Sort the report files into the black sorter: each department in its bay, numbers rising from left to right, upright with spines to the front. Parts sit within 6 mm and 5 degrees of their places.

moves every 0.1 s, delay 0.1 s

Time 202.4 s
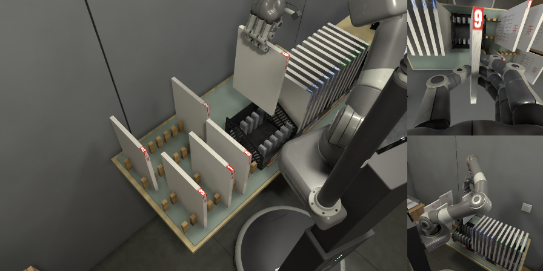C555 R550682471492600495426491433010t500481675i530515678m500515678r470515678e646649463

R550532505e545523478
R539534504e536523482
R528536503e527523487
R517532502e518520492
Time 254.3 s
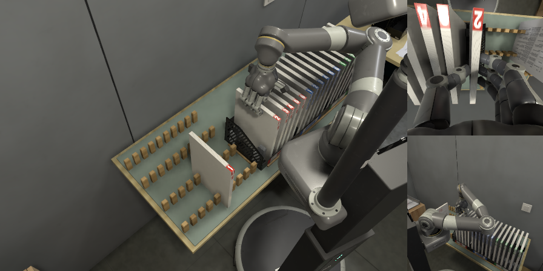C555 R547737450496600495427494432013t500479676i530516678m500516678r470515678e643692476

hold
Rt500497500
hold
R501498501t500497500
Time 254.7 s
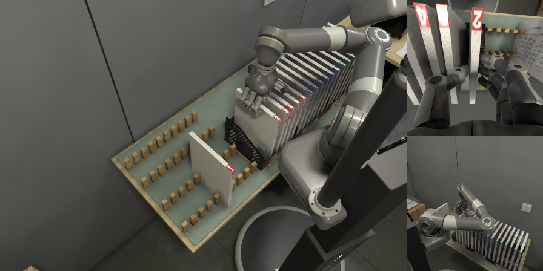C555 R547738450496600495427494432017t500479675i530519678m500519678r470519678e642692476

R501492501
R498485498t500497500e496497502
R494480493t500499500i500501500m500501500r500501500
R487480486t500501500i500502500r500502500
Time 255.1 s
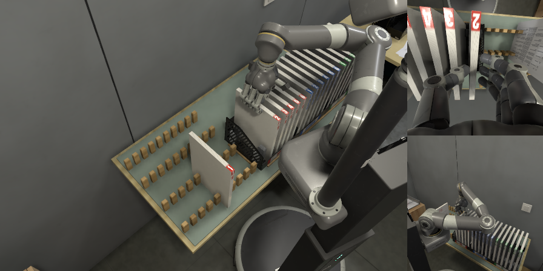C555 R546733450496600495427493432021t500476675i530520678m500520678r470519678e642691477

R479484477
R471489468t500501501m500501500e452497514
R465493461r500501500e441502514
R462496457e433501510
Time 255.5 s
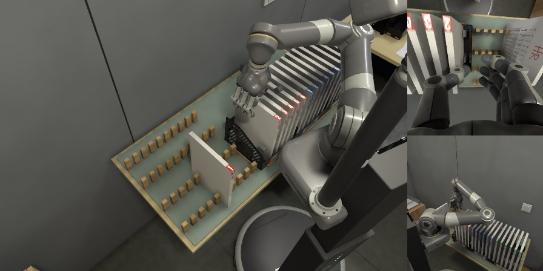C555 R536727438496600495427494432021t500476675i530521678m500521678r470521678e627687481

R461498455500500501500e431500505
R461500455e432501500
R461500456e432501494
R462503458e436503490
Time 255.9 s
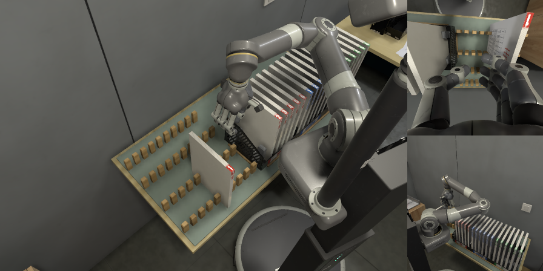C555 R519726419496600496427494432021t500476676i530521678m500521678r470521678e597686484

R465507461e443506487
R471509468
R479511476
R487509485500501501500
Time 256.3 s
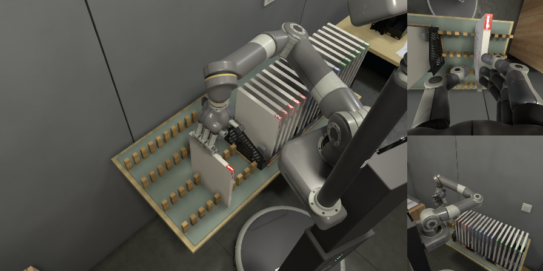C555 R505729403496600496427494432021t500477676i530521678m500521678r470521678e572687478

R493506492
R497503497
R499502499
hold
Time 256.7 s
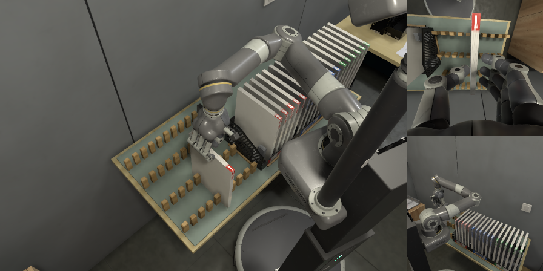C555 R502731399496600496426494433021t500477676i530521678m500521678r470521678e566688476

hold
hold
R500505501499500501500
R500511501
R500513500e501512501
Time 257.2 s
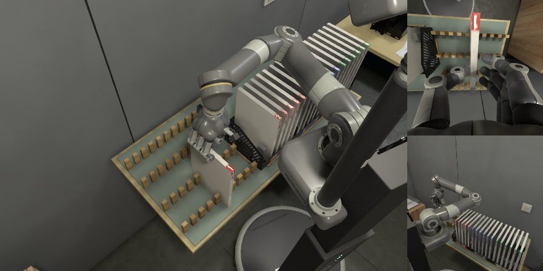C555 R502732399495600495426493433021t500477676i530521678m500521678r470521678e566689476

R500511499e500510501
R500508499e501506501
R500505501e502505501
R501502501e501501501
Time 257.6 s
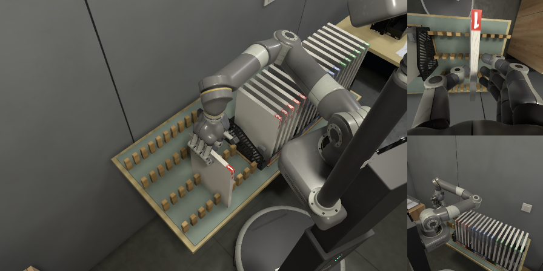C555 R502737399495600495426492433021t500476676i530521678m500521678r470521678e567693476

R501501500e501500500
hold
hold
hold
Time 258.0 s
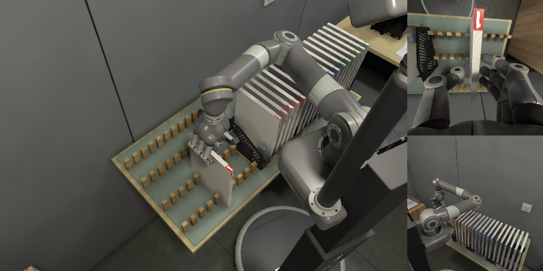C555 R502738399494600495426492433021t500477676i530521678m500521678r470521678e567694476

hold
hold
hold
R500502500t500502500i500498500m500499500r500498500
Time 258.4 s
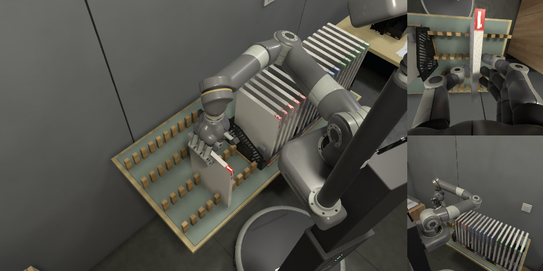C555 R502738399494600495426492433021t500476676i530521678m500521678r470521678e567694476

R500503500t500505500i500495500m500495500r500494500
R500502500t500505500i500495500
Rt500505500i500495500r500494500
Rt500501500i500495500m500495500r500498500
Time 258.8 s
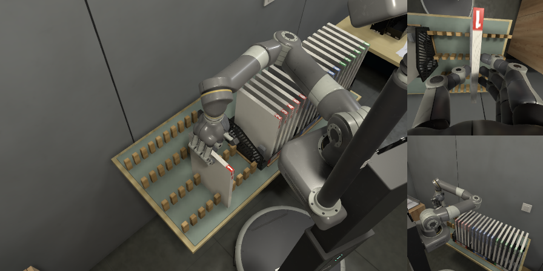C555 R502739399495600495426492433015t500480676i530518678m500518678r470517678e567694476

Ri500494500m500499500
Rt500509497i500496499m500497499r500495498
Rt500518492i500493496m500494497r500491496
Rt500524489i500490495m500490496r500488495
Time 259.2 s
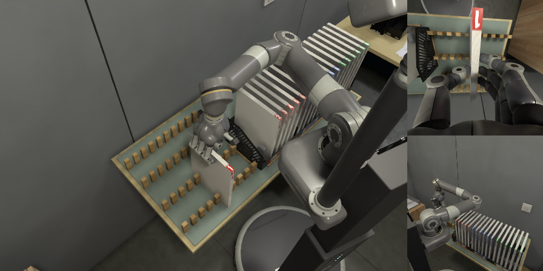C555 R502739399494600495426492433012t500480676i530515679m500516678r470516678e567694476

R500499500
R500494500i500489495m500490496r500488495
R500488500
R501479500
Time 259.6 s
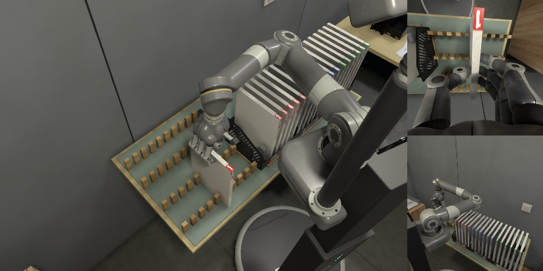C555 R502737399495600495426492433010t500482676i530515678m500515678r470515678e567694476

R501471500500500501500e498486499
R500473500
R500480500
R500489500
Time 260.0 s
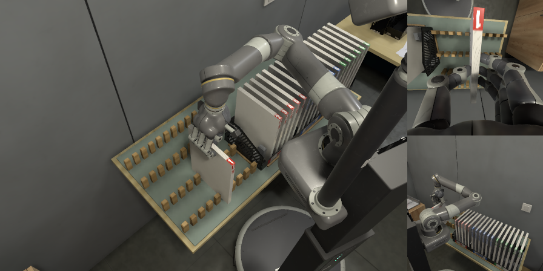C555 R502727399494600495426492433010t500482676i530515678m500515678r470515678e566688476

hold
hold
R501487501
R501474501
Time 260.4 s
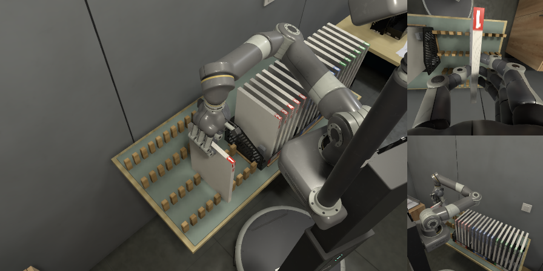C555 R502725399494600495426492433010t500482676i530515678m500515678r470515678e566686476

R505464504e503481499
R510459509
R516457518
R523458525
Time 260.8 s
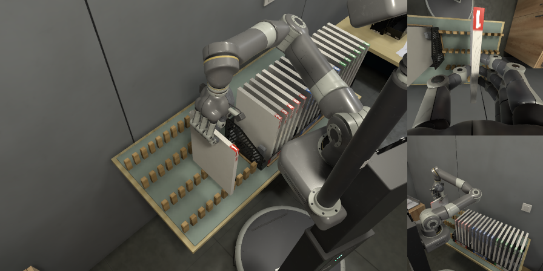C555 R505709402493600495426492433010t500482676i530515678m500515677r470515678e568677476

R531462531e544480509
R535466536e551485509
R537469540e557482505
R539471541500500499500e562482501
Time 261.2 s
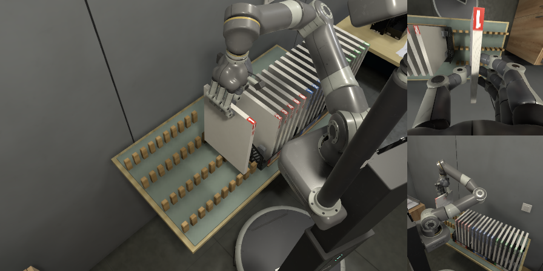C555 R518693417493600494426491433010t500482676i530515678m500515677r470515678e587668479

R539474540e562483497
R537479539
R533490536e560483487
R529502531e557486484
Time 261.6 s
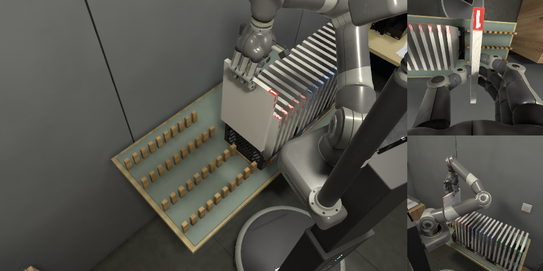C555 R535683434493600494426490433010t500482676i530515678m500515677r470515678e614661478

R522518524e545496487
R515532516e530513496
R507540509e516524503
R503541505e509528506
